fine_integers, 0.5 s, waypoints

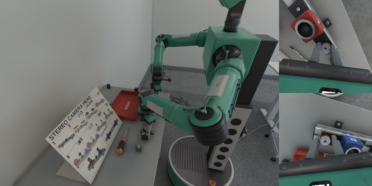R 444 39 78, 0 0 -100, -41 91 0, 33. L 445 374 78, 0 0 -100, -72 69 0, 24. Base. Camera 313 1031 744, 21 -82 -54, -97 -25 -1
44380,3863,7826,-6500,30719,70,3275,44484,37437,7796,-12340,28863,38,2395,0,0,0

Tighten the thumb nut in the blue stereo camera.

44396,3847,7838,-18071,25619,72,0,44511,37419,7875,-12291,28887,19,0,-1,0,1
